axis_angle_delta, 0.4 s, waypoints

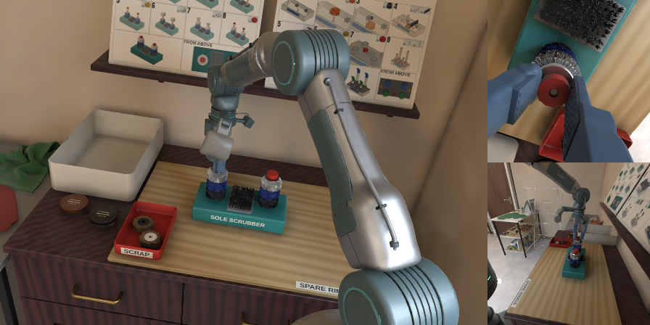R 626 276 172, -5 -1 -100, -100 -8 5, 27. Camera -409 270 855, 84 -5 -54, 1 -99 11

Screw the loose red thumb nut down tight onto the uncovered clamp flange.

position: 0.4 1.1 0.0; rotation: 0.01 -0.01 -1.00 51.3; gripper: 0.0
